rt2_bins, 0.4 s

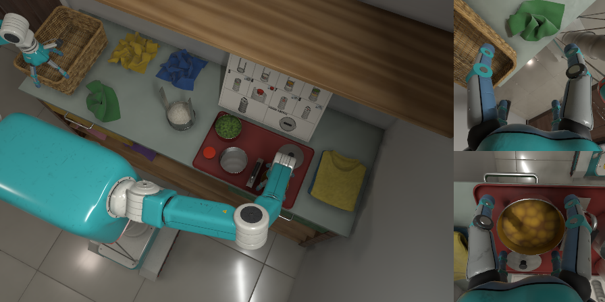R 338 -612 58, 0 -1 -100, 71 71 -1, 126, tips 0 -72 124, 73 0 123, 0 72 124, -73 0 124. L 339 298 275, -1 0 -100, 0 -100 0, 126, tips 0 73 123, 73 0 123, 0 -73 123, -73 0 123. Base. Camera -44 -583 1330, 31 14 -94, 40 -92 0

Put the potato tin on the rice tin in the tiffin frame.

0 128 128 116 128 128 128 0 128 128 128 128 128 128 128 128 128 128 128 128 128 128 128 128 128 128 0 128 128 128 128 128 128 128 128 128 128 128 128 128 128 128
